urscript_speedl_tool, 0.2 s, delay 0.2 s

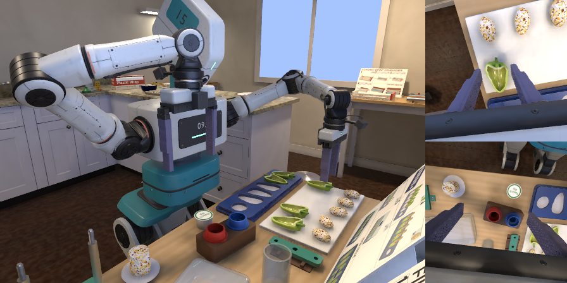R -54 235 638, 0 100 0, 67 0 74, 128. L 392 397 892, 0 100 0, -68 0 -73, 58. Base. Camera 466, 0 29 96, 100 1 0

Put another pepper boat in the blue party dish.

speedl(in_tool([0.000, 0.000, 0.000, 0.00, 0.00, 0.00]), a=5) # right
rq_move(0) # right
speedl(in_tool([0.001, 0.000, 0.065, 0.00, 0.00, 0.00]), a=5) # left
rq_move(139) # left
set_base([0.000, 0.000, 0.00])
